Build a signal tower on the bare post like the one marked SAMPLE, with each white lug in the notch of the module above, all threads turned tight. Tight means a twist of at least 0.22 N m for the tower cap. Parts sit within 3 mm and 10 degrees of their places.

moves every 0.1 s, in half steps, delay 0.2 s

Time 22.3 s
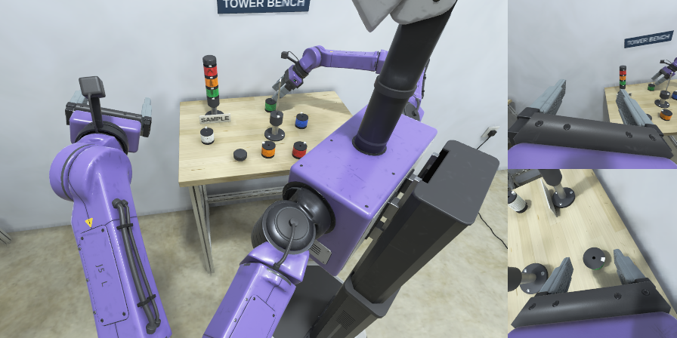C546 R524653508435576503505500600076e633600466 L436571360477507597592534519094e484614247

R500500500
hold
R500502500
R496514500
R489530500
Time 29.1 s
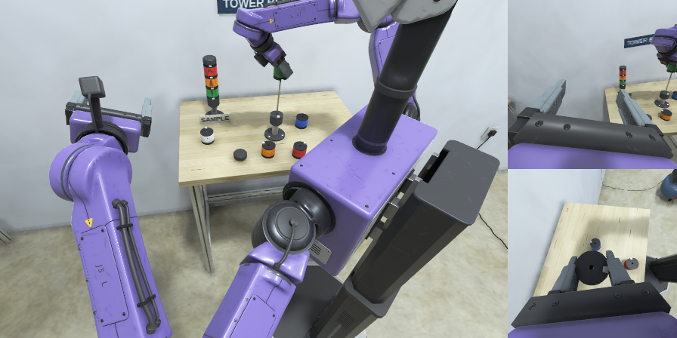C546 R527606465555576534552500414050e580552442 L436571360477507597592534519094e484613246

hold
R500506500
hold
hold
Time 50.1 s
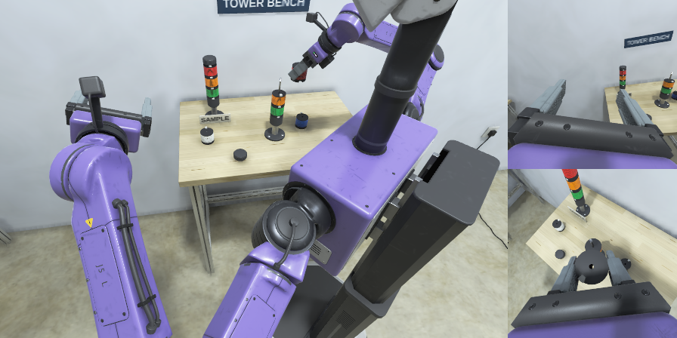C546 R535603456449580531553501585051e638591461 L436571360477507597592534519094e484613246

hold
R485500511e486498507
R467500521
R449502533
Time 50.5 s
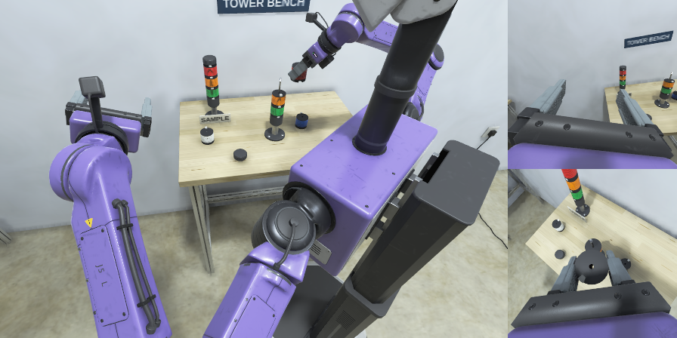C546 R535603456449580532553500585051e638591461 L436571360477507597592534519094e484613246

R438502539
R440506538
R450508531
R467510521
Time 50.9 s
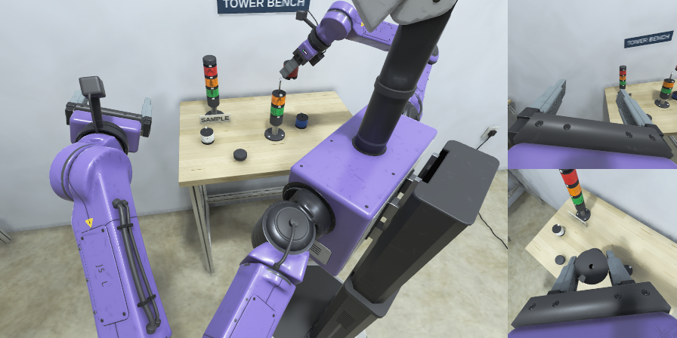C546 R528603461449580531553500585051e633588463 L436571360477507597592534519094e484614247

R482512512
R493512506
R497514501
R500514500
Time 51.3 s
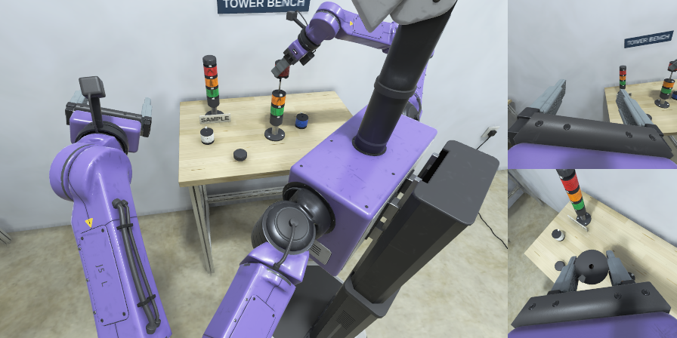C546 R522605464449580532553500585051e628586465 L436571360477507597592534519094e484614247

R501516498
R500516500
R500514500
R500510500
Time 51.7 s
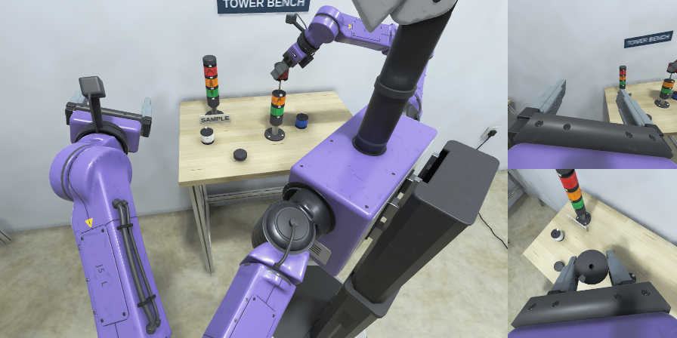C546 R522608464449580532553500585051e629587465 L436571360477507597592534519094e484614247

hold
hold
hold
R500518500
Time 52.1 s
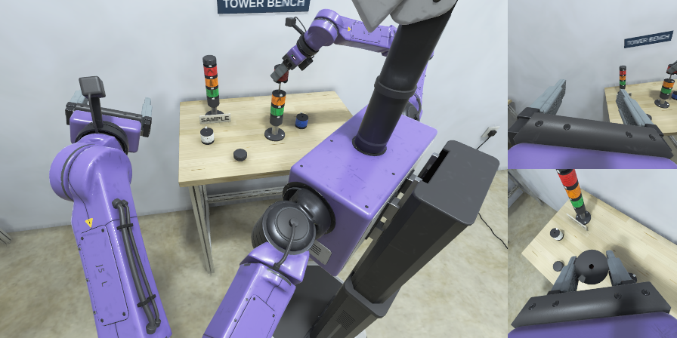C546 R522609464449580532553500585051e629588465 L436571360477507597592534519094e484614247

R500536500
R500552500
R502556501
R502548501
R501536498
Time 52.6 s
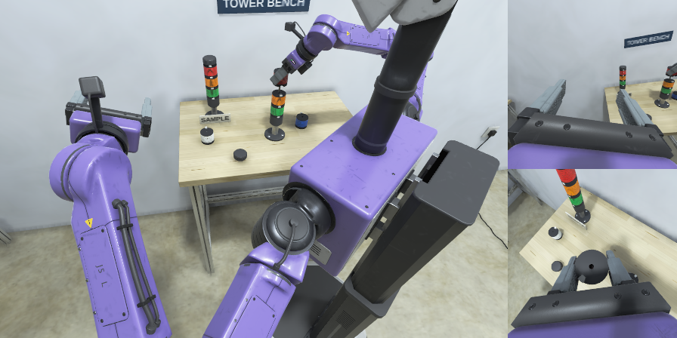C546 R522615464449580532553500585051e630590465 L436571360477507597592534519094e484614247

R501524498
R501518498
R500510500
hold
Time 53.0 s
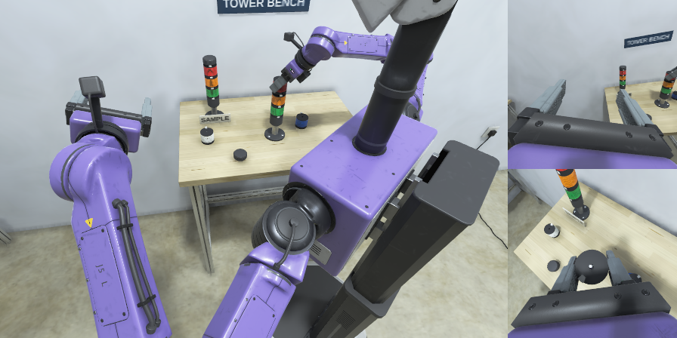C546 R522621464449580532553500585051e631592466 L436571360477507597592534519094e484614247

hold
hold
R500500500500500500525
hold
hold
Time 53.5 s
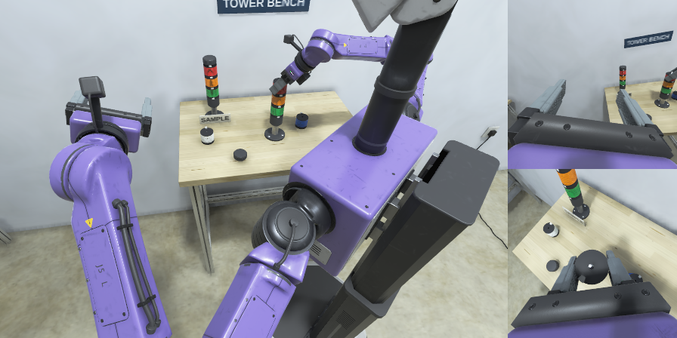C546 R522621464449580532553500585051e631592466 L436571360477507597592534519094e484614247

hold
R506492496
R517478492501502498500
R522454483499508497500
R524426475495520491500
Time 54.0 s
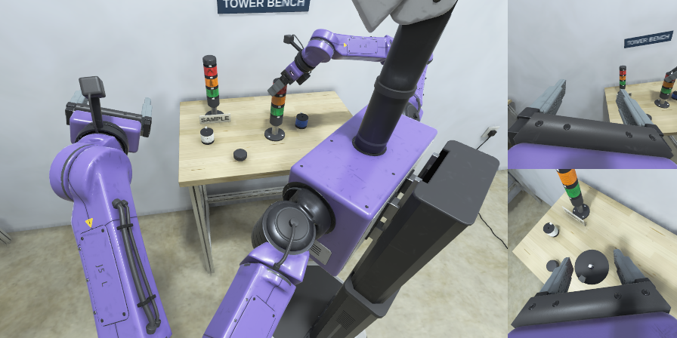C546 R522621464449580532553500585076e631592465 L436571360477507597592534519094e484614247

R504416460490532487500
R469420445487546486500
R437448423488550486500
R416484406494548493500
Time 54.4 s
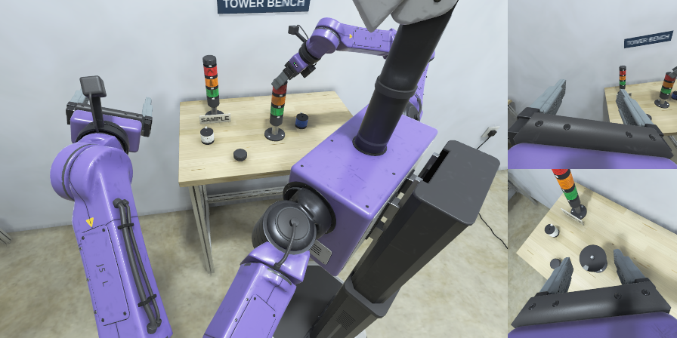C546 R525610460456583534562500578076e625582465 L437570360477507597592534519094e484614247

R412522395499540497500e346422478
R416552392505530504500
R424576398508520508500
R432594404509514508500
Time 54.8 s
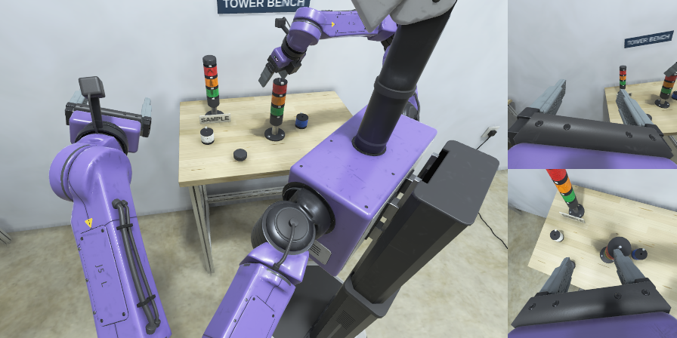C546 R514607448469586540579500562076e607569462 L436571360477507597592534519094e484614247

R439610413509508508500
R447622425509504508500
R453634441509502508500
R460642457508500508500
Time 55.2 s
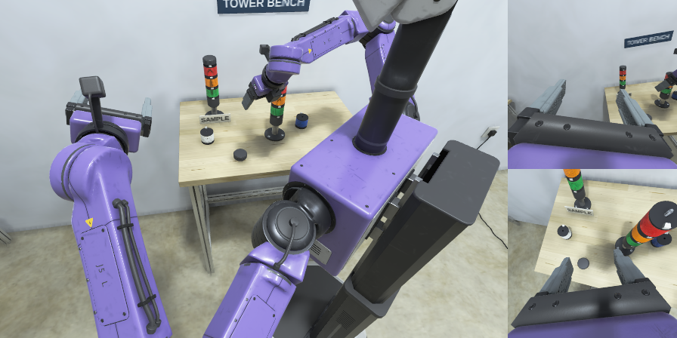C546 R503620433471583548585499553076e585565458 L436571360477507597592534519094e484613246

R468640473507498505500
R474632489505498504500
R481608498
R490582504
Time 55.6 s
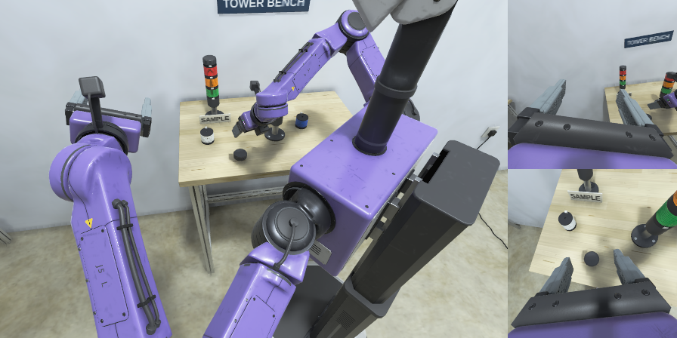C546 R496641425469579552586500551076e567571454 L436571360477507597592534519094e484613246

R493552506
R498528506
hold
hold
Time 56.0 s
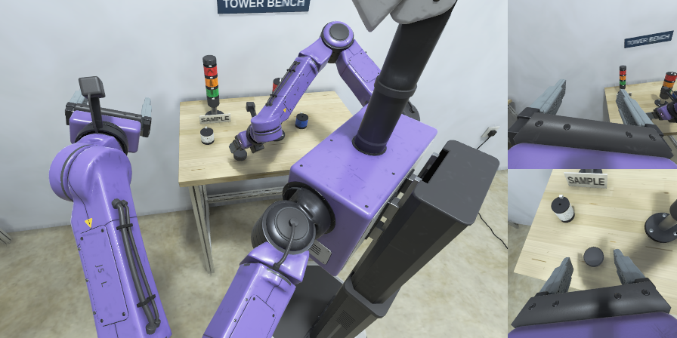C546 R493656425468578553585500552076e560578454 L436571360477507597592534519094e484613247

hold
hold
R498510504
R497522507
R493538512
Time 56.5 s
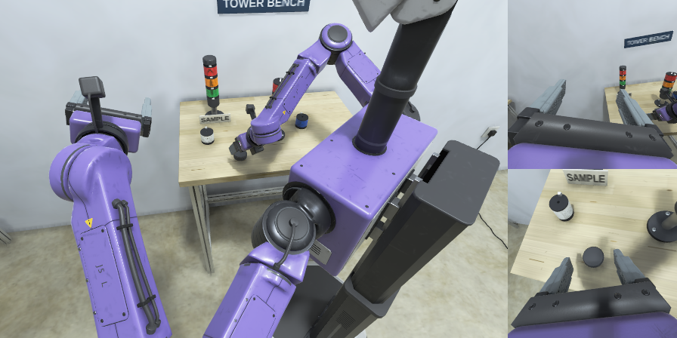C546 R493657425468578553585500552076e560579454 L436571360477507597592534519094e484613246

R491548516
R490548518
R491544516
R493534512
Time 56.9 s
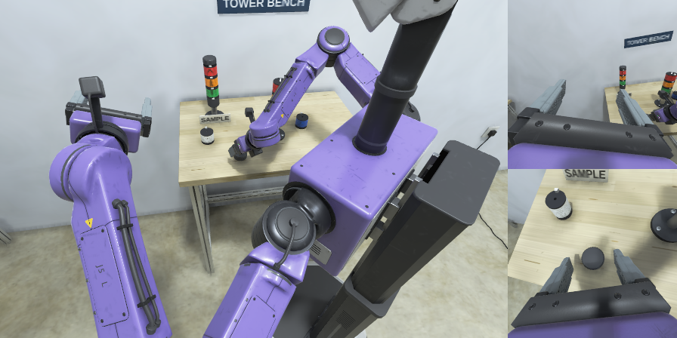C546 R492662427468578553585500552076e559581455 L436571360477507597592534519094e484613246

R496524509
R498514504
hold
hold
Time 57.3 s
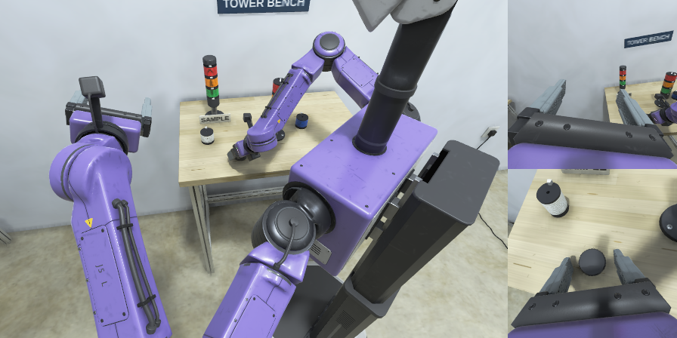C546 R491668429468578553585500552076e557585455 L436571360477507597592534519094e484613246

hold
R500500500500500500460
R500500500500500500460
R500500500500500500476
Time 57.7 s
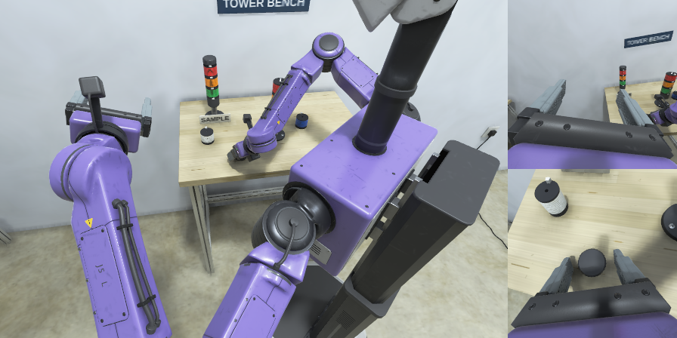C546 R491669429468578553585500552076e557585455 L436571360477507597592534519094e484613247

hold
R500496500
R501482503
R505462504
R509436508
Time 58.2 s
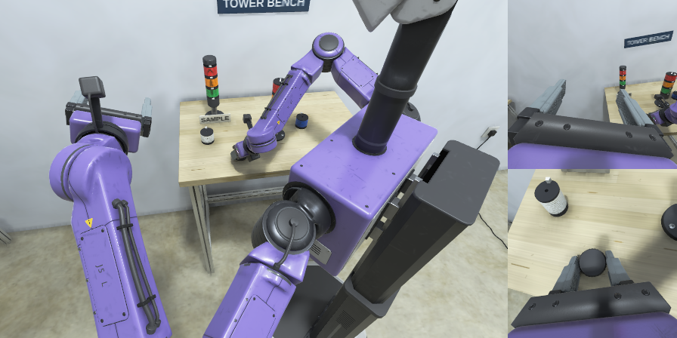C546 R491669429468578553585500552048e557585455 L436571360477507597592534519094e484613247

R519412512500502500500
R533390520500506500500
R547372529500508500500
R561364535500510500500
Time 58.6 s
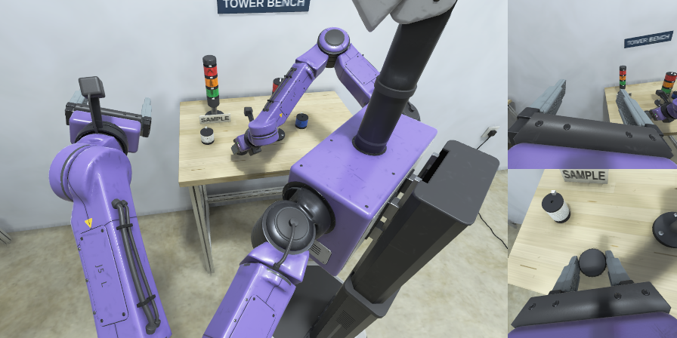C546 R492661430467578553585500552048e561581456 L436571360477507597592534519094e484614247

R570364539501512498500
R578366542501512498500
R580366543501514498500
R581366543501514498500
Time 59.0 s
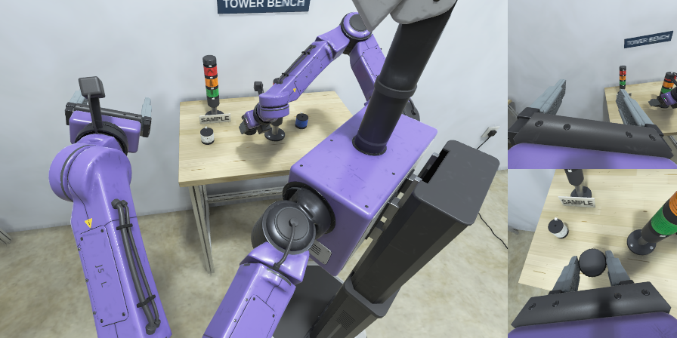C546 R502638436470578554588501548048e580569459 L436571360477507597592534519094e484614247

R580368541501514498500
R573376538500514500500
R565392532500512500500
R552420526500510500500
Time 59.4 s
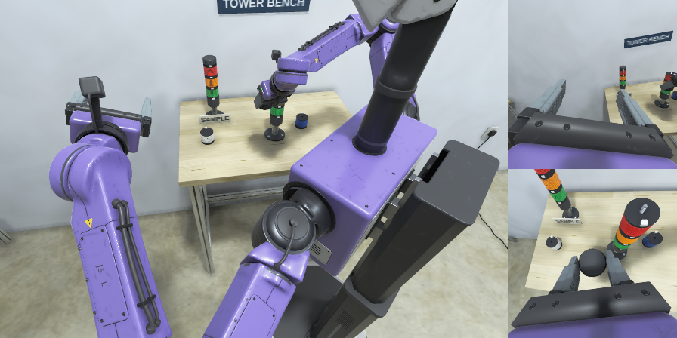C546 R512619442473578556591500542048e595564459 L436571360477507597592534519094e484614247

R539448521501508498500
R524472515
hold
R506496502500502500500
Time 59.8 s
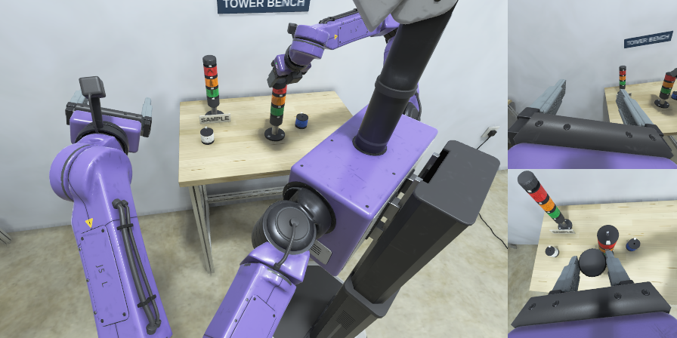C546 R522605446476578558593501537048e607562457 L437571360477507597592534519094e484614247

hold
hold
hold
R500500520
R502500542
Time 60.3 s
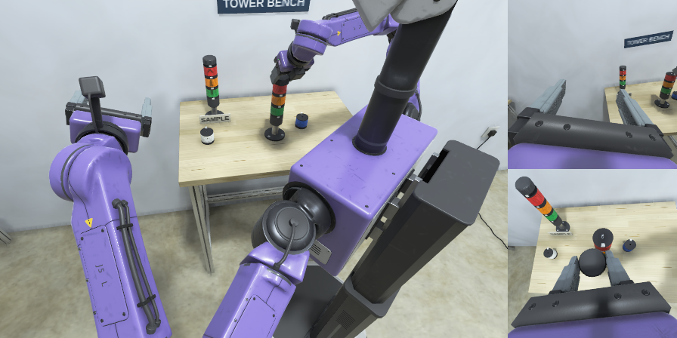C546 R523604447478578558593500536048e608562456 L436571360477507597592534519094e484613247

R504500567
R505500580
R506504579
R505508565
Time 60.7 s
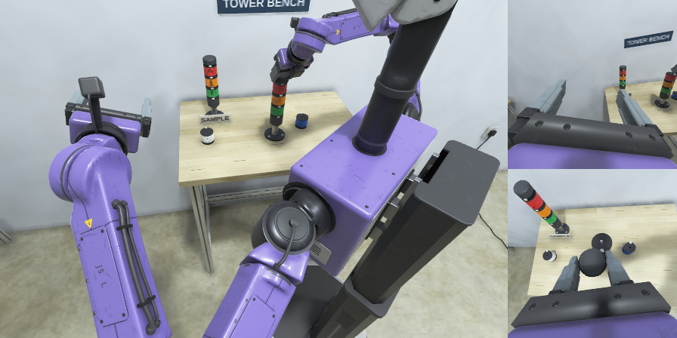C546 R523604452478578558593500536048e611564458 L436571360477507597592534519094e484613246

R503512543
R501512522
R501514509
R501514503
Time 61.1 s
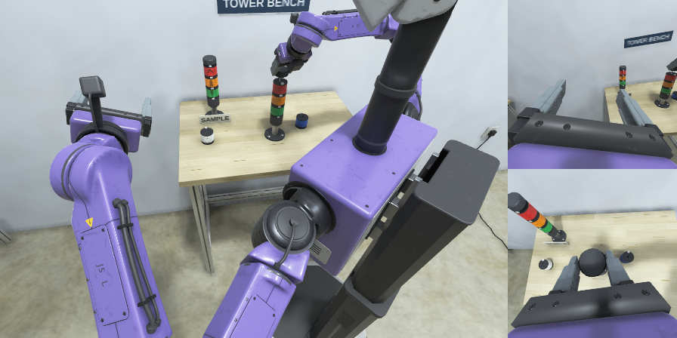C546 R524605463477578558593500536048e615568460 L436571360477507597592534519094e484614247

R500516500
R500516500
R500516500
R500514500
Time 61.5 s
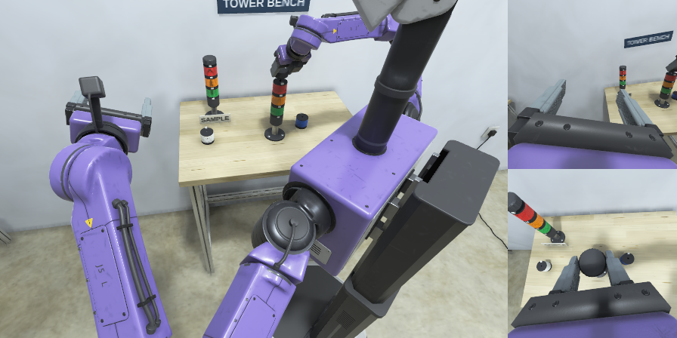C546 R524607464477578558593500536048e615569461 L436571360477507597592534519094e484613246

R500510500
hold
hold
hold
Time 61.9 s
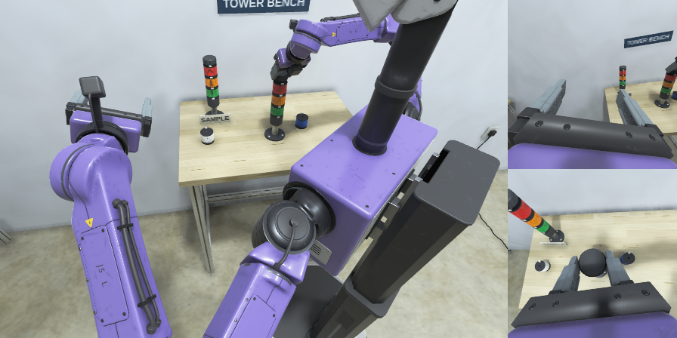C546 R524609464478578558593500536048e615570461 L437571360477507597592534519094e484613247

R499502502500500500514
hold
hold
R500500500
R499500497493490497500
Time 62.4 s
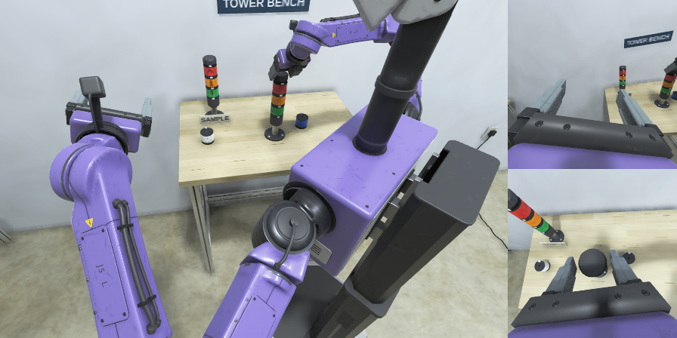C546 R524610464478578558593500536062e615570461 L436571360477507597592534519094e484613246

R498500495481472490500
R496502494467446480500
R498502495454422470500
R501504494452404460500
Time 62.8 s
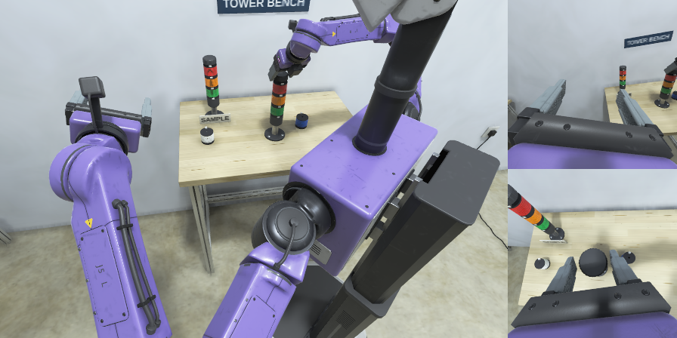C546 R524610464476580555592500540062e616571462 L436571360477507597592534519094e484613246

R502502494456392455500
R502502494466384453500
R503502497476380455500
R504502500485376459500
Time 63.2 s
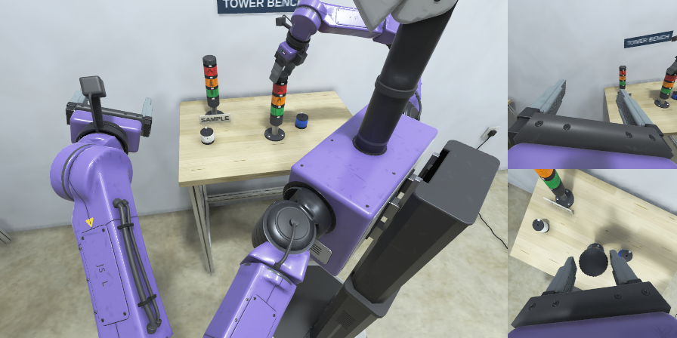C546 R524610463477595522564498577062e618575464 L437571360477507597592534519094e484614246

R506504501493374466500
R506502502499378476500
R504502502502388486500
R502502501501412492500
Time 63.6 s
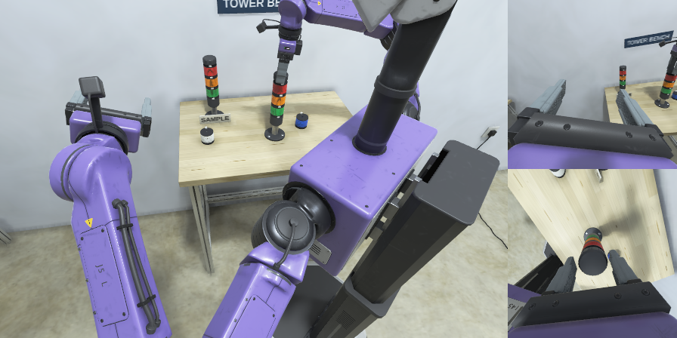C546 R524611463493600501502499600062e611571463 L436571360477507597592534519094e484613246

R500500500502446496500
hold
hold
hold
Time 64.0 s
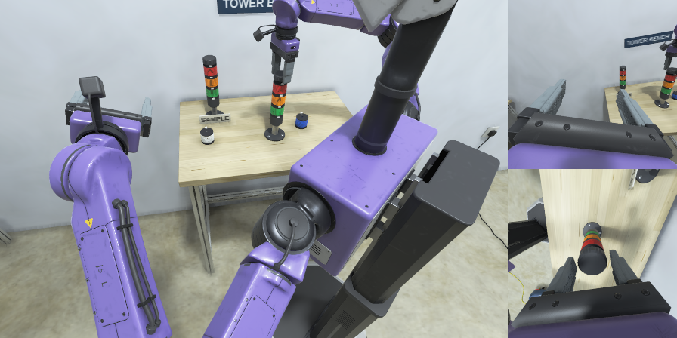C546 R525611463500600500452500588062e608569462 L436571360477507597592534519094e484613246

hold
hold
R500500500500500500472
hold
hold
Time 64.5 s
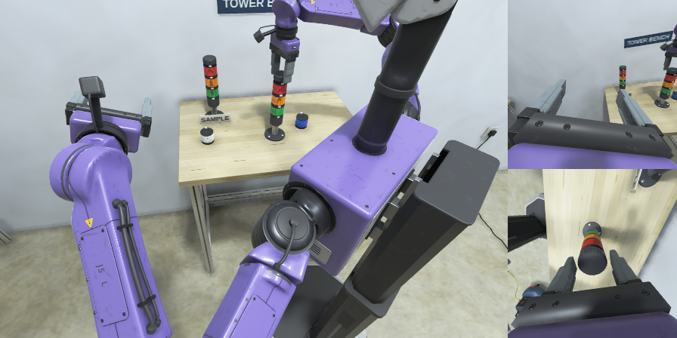C546 R525611463500600500449500586062e608569462 L436571360477507597592534519094e484613247

hold
R500500500500524500500
R500500500500568500500
R500502500500608500500
R500502500500634500500
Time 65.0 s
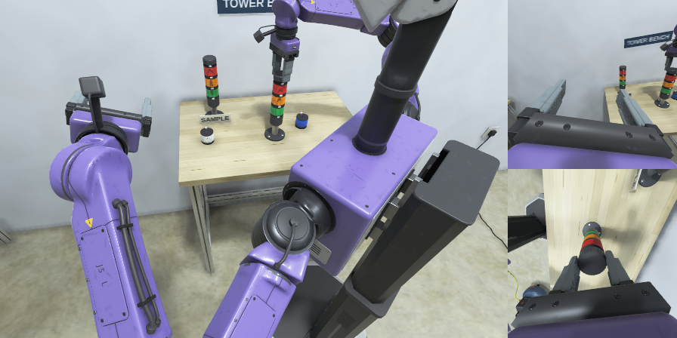C546 R525611463500600500450500587048e608569462 L436571360477507597592534519094e484613247

R500502500500644500500
R500502500500648500500
R502502501500650500500
R502502501500650500500
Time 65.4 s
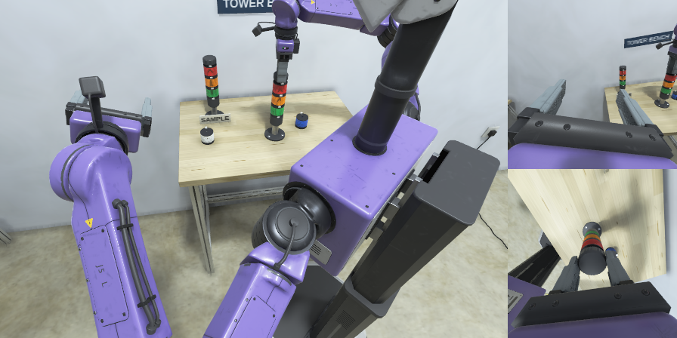C546 R525611463500600500512500599048e607569462 L437571360477507597592534519094e484613247

R502502501500650500500e499512508
R502502501500648500500
R501502503500648500500
R501502503500648500500
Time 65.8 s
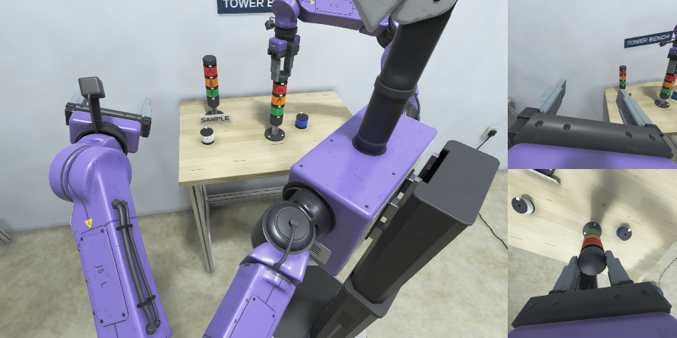C546 R525611463500600500580500559048e607570463 L436571360477507597592534519094e484613246

R501502503502650501500
R501502503502650501500
R502502501502650501500
R502502501500650500500
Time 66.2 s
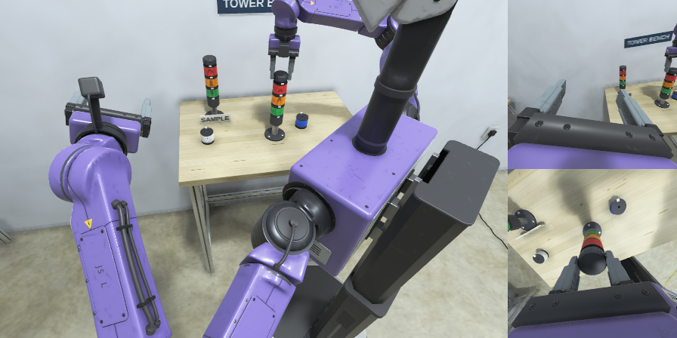C546 R525611463500600500598500483048e607572464 L436571360477507597592534519094e484613246

R502502501500650500500
R502502501502650501500
R502502501502648501500
R504502502502648501500
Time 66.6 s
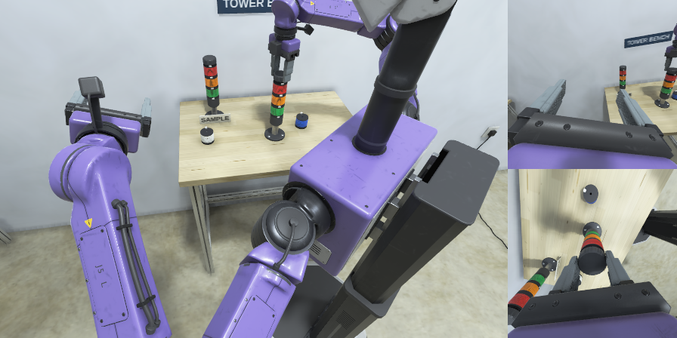C546 R524611463500600500555500416048e607572464 L436571360477507597592534519094e484613246

R504502502502624501500
R504502502502582501500
hold
hold
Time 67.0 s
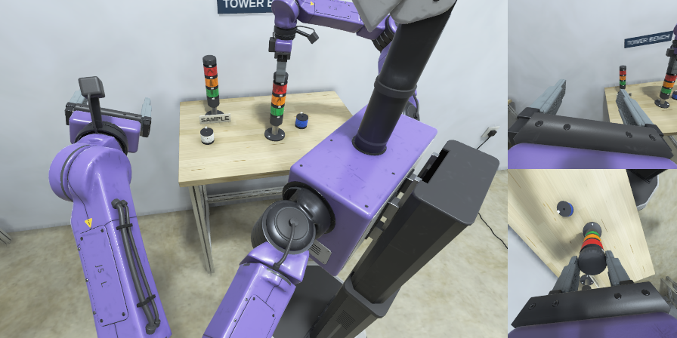C546 R524611463500600499479500402048e607574465 L436571360477507597592534519094e484613247

hold
hold
hold
R502500501500500500500
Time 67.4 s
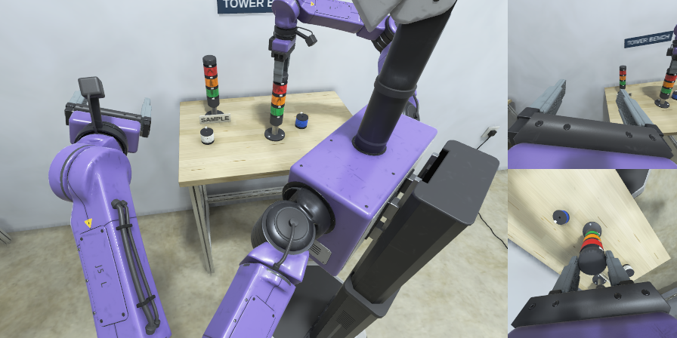C546 R524611463500600500462500408048e607574465 L436571360477507597592534519094e484613246

hold
hold
hold
R502500501500500500500
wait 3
R502500501501488498511
R502502501503472499500
R502502501503434499500
